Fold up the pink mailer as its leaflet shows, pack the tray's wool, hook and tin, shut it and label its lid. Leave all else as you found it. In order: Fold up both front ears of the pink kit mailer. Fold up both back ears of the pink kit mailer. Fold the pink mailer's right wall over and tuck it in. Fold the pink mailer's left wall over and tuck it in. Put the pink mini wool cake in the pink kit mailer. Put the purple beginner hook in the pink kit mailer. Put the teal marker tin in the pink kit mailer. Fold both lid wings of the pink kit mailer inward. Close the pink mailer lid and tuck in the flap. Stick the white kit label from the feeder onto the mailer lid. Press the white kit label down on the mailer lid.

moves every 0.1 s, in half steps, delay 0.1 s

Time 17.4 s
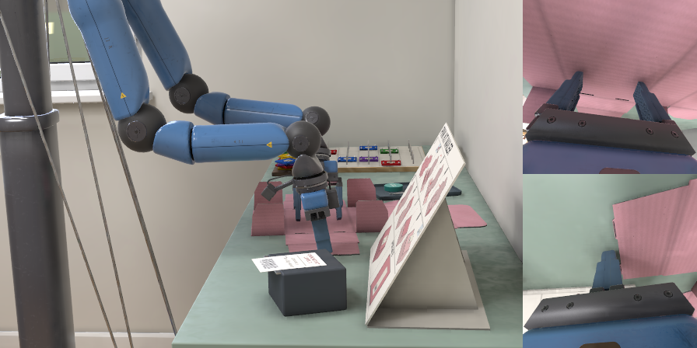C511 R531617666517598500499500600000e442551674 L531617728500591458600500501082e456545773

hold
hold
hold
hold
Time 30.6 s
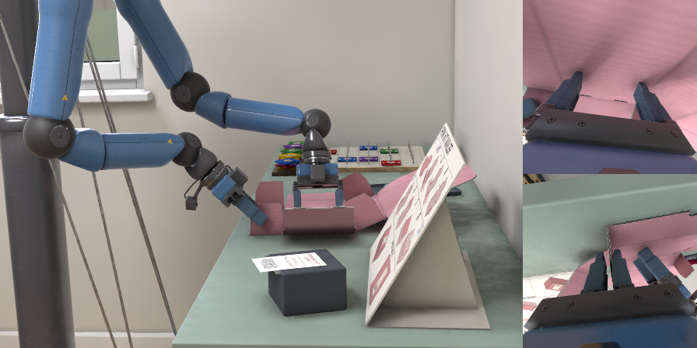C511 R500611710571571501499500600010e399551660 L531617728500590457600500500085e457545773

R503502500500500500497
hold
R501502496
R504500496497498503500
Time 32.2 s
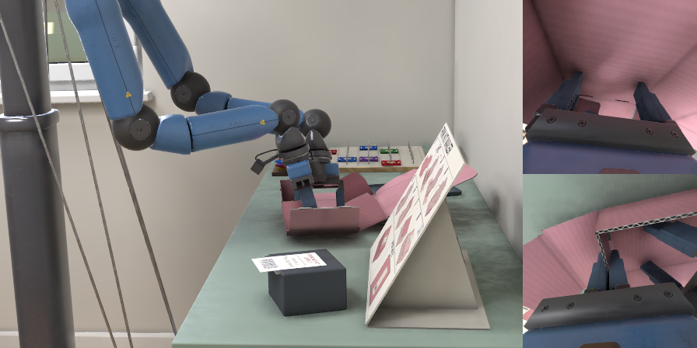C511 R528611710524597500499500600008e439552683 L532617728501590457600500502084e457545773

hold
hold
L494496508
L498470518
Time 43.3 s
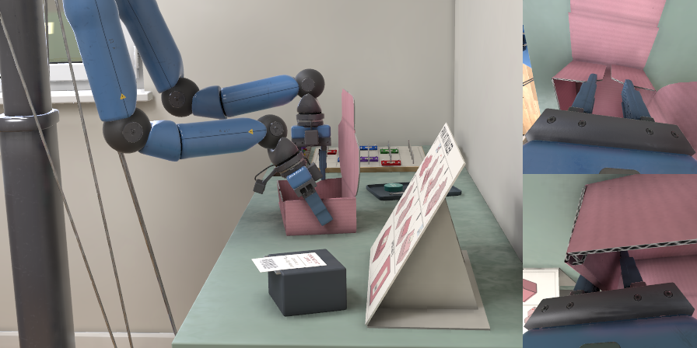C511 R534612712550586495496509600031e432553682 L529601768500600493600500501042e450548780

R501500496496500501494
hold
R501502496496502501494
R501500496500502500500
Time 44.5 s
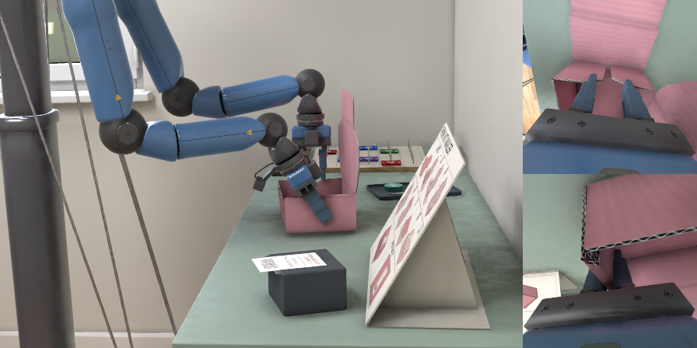C511 R534611711550587503495500600016e431553681 L529601768500600493600500501042e450548781

hold
hold
R501496499
R501494499
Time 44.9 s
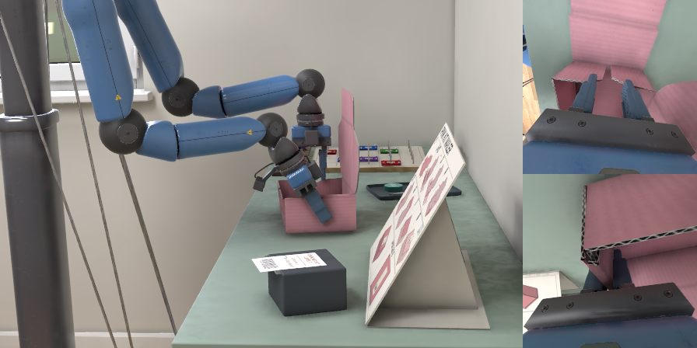C511 R534611711550587502496500600015e431553681 L529601768500600493600500501042e450548780

R501494499
R501494499500500500500
hold
R501498501501500501504
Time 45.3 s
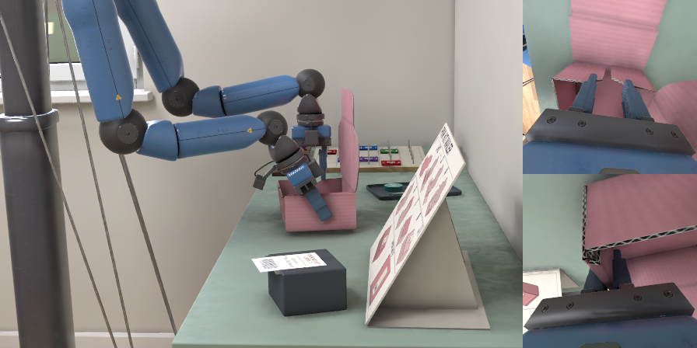C511 R535610711550587502496501600014e431553681 L529601768500600493600500501042e450548780

hold
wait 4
R500514500503502500505
R500528500
R500532500
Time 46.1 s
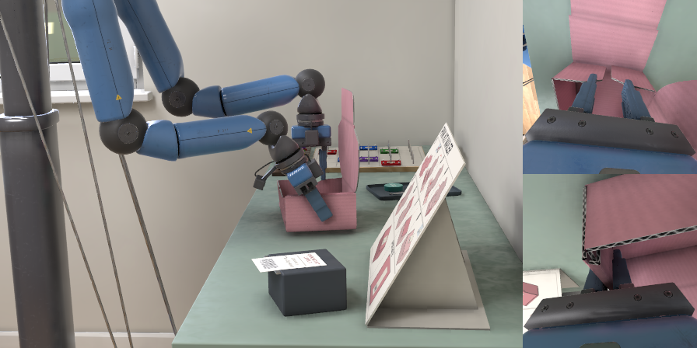C511 R535612711550586502496500600014e431553681 L529601768500600493600500501042e450548780

R500530500499500501500
R500540500
R500548500497500503505
R499548501
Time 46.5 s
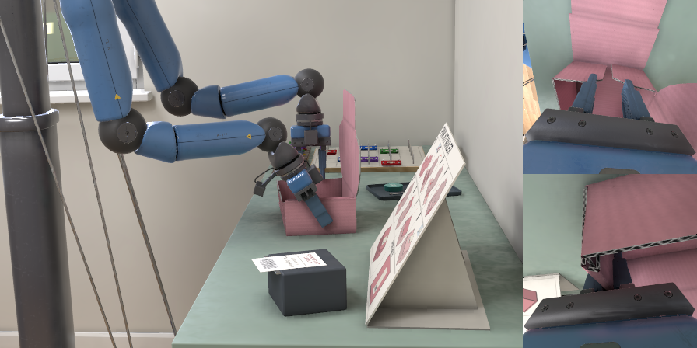C511 R535614711551586502496500600015e432553681 L529601768500600493600500501042e450548780

R499548501
R500548500
R500542500
R500526500
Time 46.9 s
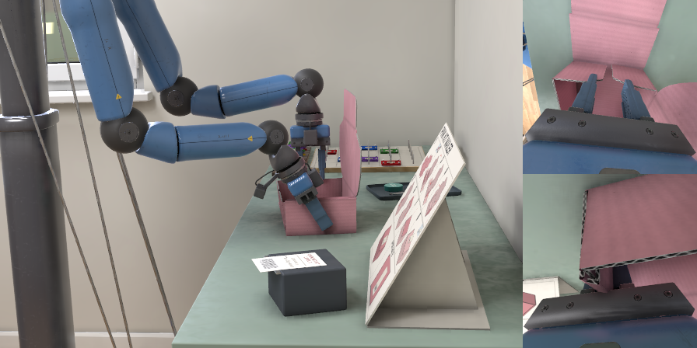C511 R535615711550587503495500600015e433553681 L528601768501600493600499501042e450548780

R500510500500502500518
R500506500
hold
hold
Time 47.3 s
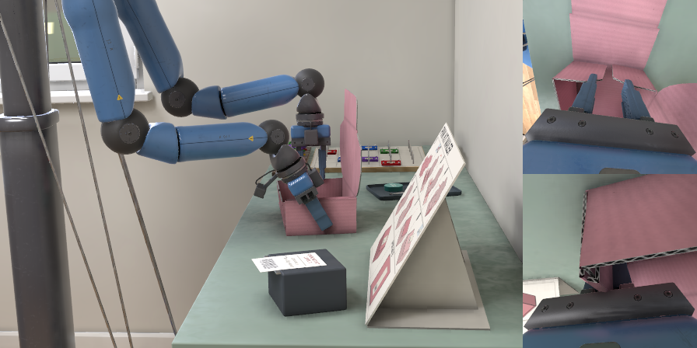C511 R535615711549587503496499600026e432553681 L529601768500600493600500501042e450548781

hold
hold
hold
hold
R494484500 L500514523499478501495
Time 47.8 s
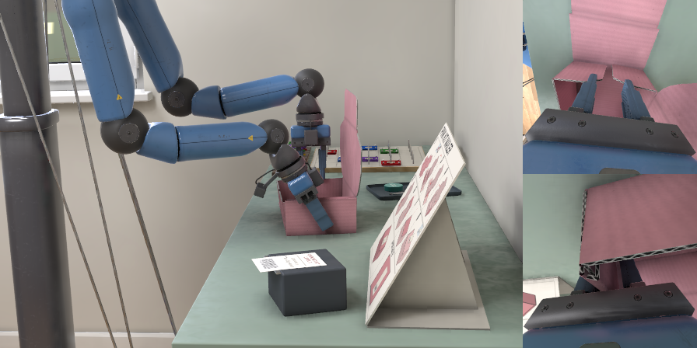C511 R535615711549587503496499600032e432553681 L529601768500600493600500501042e450548781

R486456500 L499518545497456500500
R484428498 L496522559497444500494
R486414500500500500494 L493520562497438500500
R491420508508498509500 L490522568499436499494
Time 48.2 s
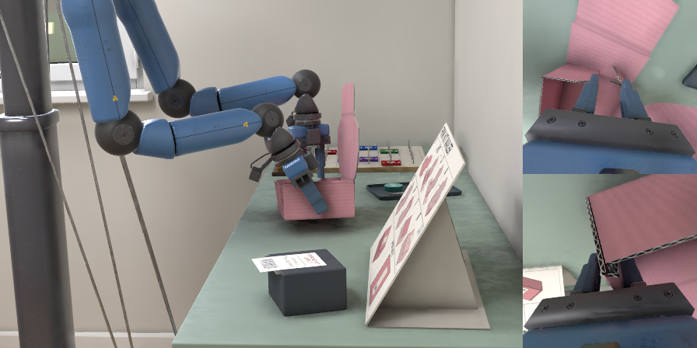C511 R532601711550587503496499600033e428554680 L529603779505599491592499538036e446550784

R501438524520496517500 L495520566499436499500
R513470554532496527494 L499512562499436499494
R521502580540494536500 L498510561499438499500
R517528595535496530494 L498510561497438497494
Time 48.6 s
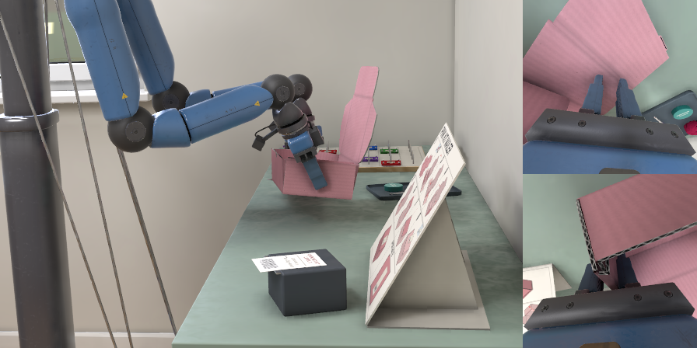C511 R533594722531592523495478597026e440551683 L527606793511599493564498577024e442551787

R508546598524498516500 L498512561497438497500
R500562575517498509500 L495512558497440497494
R498572547 L493512554496440496500
R498572521508500500500 L495518552496440496497
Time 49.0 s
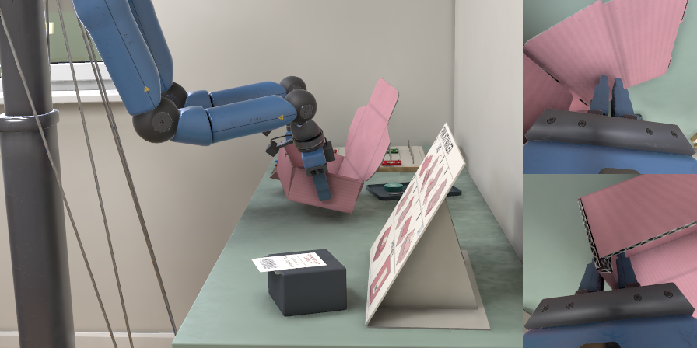C511 R535607737522592532496469595023e448549688 L527608807515599497523499597012e440551789

R497564506 L496524548497446497500
R497560497504502501494 L498536530499466499497
R500550497503502503494 L500542508
R496542496501500504504 L503532500501498501500
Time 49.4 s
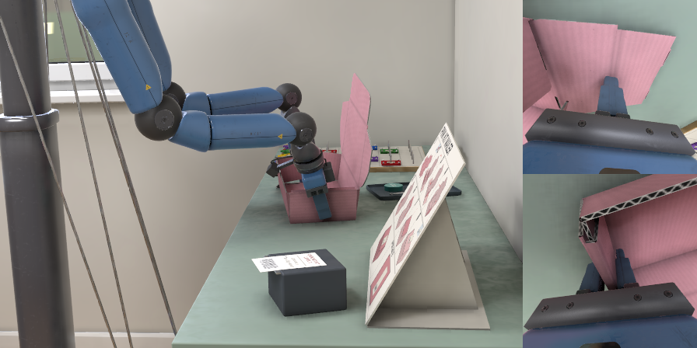C511 R535616738524591533496467594023e449548689 L526615813518598500496501600000e440551791

R494532494503500503504
R494528497506500503504
hold
hold
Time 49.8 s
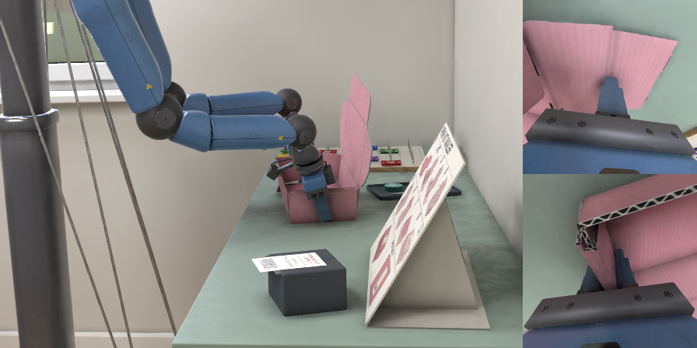C511 R535617738524591533495467594022e449548689 L526616813517599500496500600000e440551791

R494526494504502504504
R494526494
R494526497504500504504
hold
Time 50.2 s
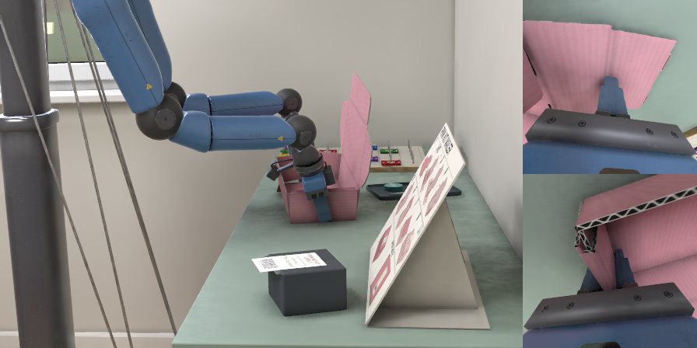C511 R535617738524592532495468595021e449548689 L526616813517599500496500600000e440551791

hold
hold
hold
hold
R494524497506500503504
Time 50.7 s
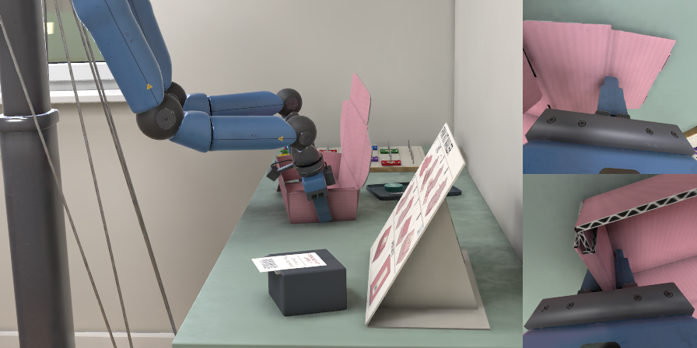C511 R535617738524592532495468595020e449548689 L526616813517599500496500600000e440551790

hold
hold
R499514499 L501482501
R503508500506502503500 L503458503500502500506
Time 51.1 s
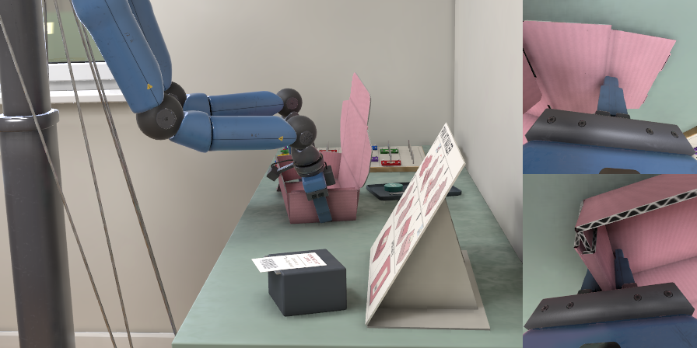C511 R535617738524592532495468595019e449548689 L526615813517599500496500600000e440551790

R503506500496502501504 L504444501500506500500
R504506501484500498500 L504438496500512500517
R501504501479500498504 L507442487500532500500
R499504499476502498504 L510452479501550501520
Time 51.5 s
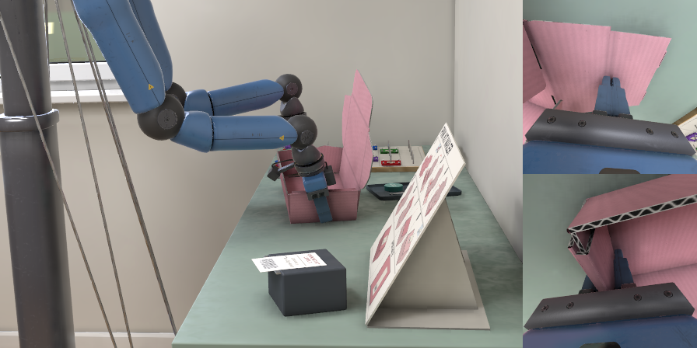C511 R536618738524593527495474596017e450547691 L526603813517599499503500600017e440551791

R497504489480500497500 L510464476501558501500
R496504476483500497500 L512472475501562501515
R495502457486502497500 L510478470501562501500
R494502445489502497504 L509482463500560500515
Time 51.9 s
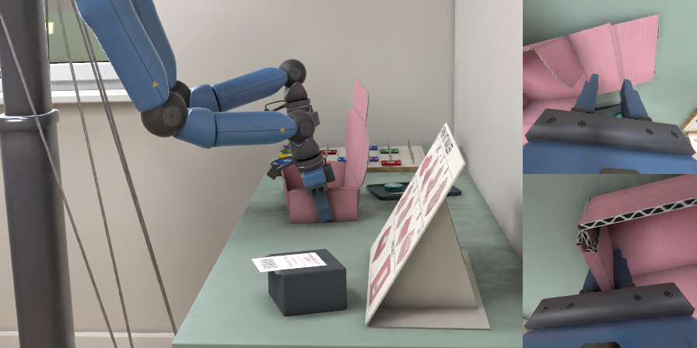C511 R535618735526596512495488599016e449547691 L529596808515599494546499589045e445550791

R494502439492502497500 L508486456500560500500
R492502440493502498500 L505492451501562501513
R492502440493502498500 L502498442501562501500
R494502439490504498500 L501502435501560501513
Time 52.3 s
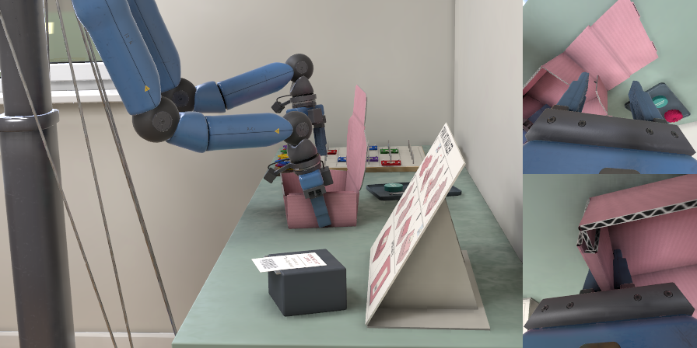C511 R534618723526596507497494600016e445550687 L530593798509599488581499558072e448549789

R495502441490504498500 L501504429501560501500
R495502449492502497500 L501506429501558501510
R496502467 L500506436500552500500
R499502487496500499500 L499504448500544500500
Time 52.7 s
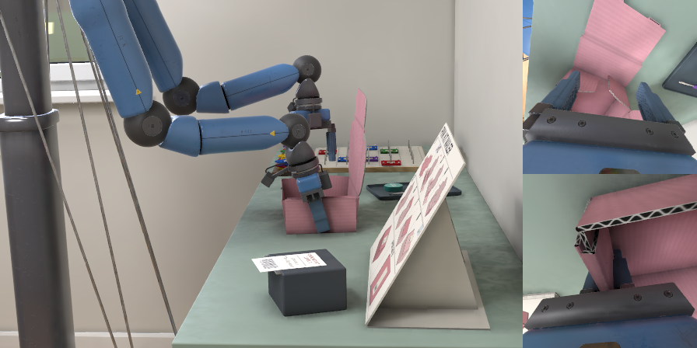C511 R533618712527596502499498600016e442551684 L530594783503599487599500517094e450548785

L499502470500526500500
hold
hold
L500500500499500501500
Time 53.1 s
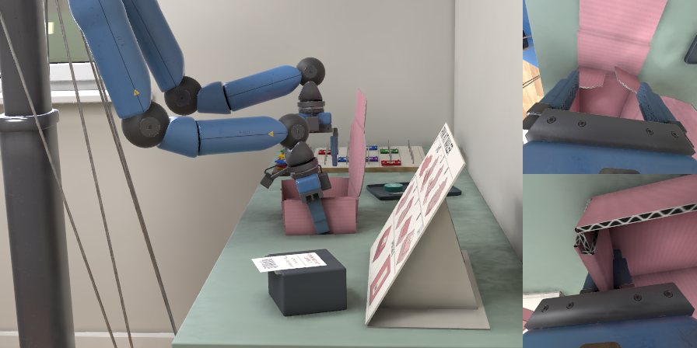C511 R532618711527596501499499600015e442551684 L530595777501599487600499500094e451548784

L501500499
hold
L500504500
L501522501
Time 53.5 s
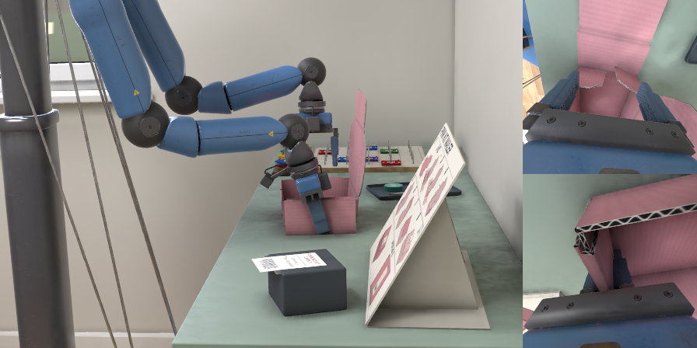C511 R532618711527596501499499600015e442551684 L530595777500599486600500500094e451548784

L503544500
R501502499499500499504 L504556496
L506556492
L505538479
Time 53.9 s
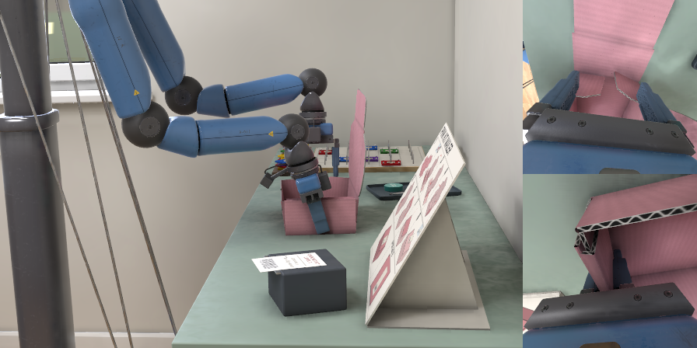C511 R532618711527596501500499600015e442551684 L531605777500599486600500500094e452548784

R500502500499500499504 L503518466
L505506459
L504502455
L504500455
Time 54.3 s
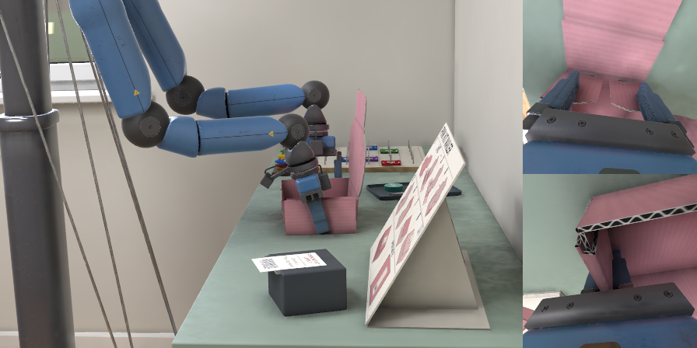C511 R532618711527596500500500600014e442551684 L532609769500599486600500500094e453547781

R500502500 L504500455
R500502500500498500504 L502500456
L501498463
L500498494
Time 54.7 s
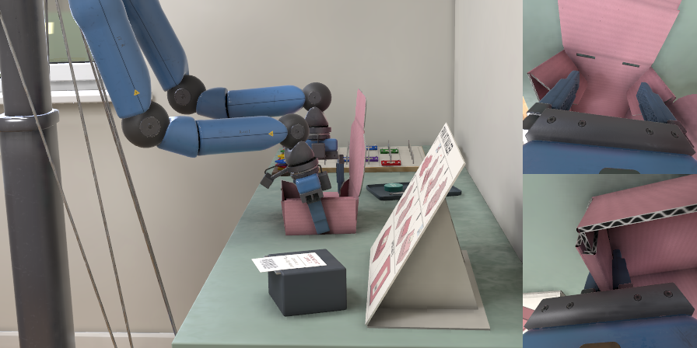C511 R533618711527596500500500600013e442551684 L532609760500599486600500500094e454547778

L498500527
R500502500499500499500 L498502547
L496500551
L495496549
